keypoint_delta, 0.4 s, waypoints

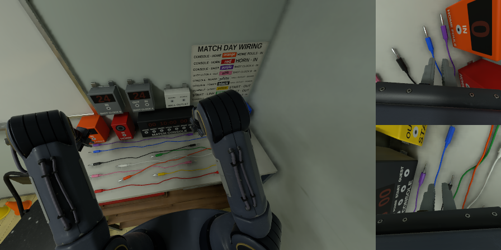R 62 610 522, 2 95 32, 55 26 -79, 12. L -542 616 440, -9 93 36, 20 -34 92, 12. Base. Camera 726, 0 72 69, 100 0 0

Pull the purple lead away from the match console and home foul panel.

R436526530505495511486500503 L493542532485492512504497514 B500500500
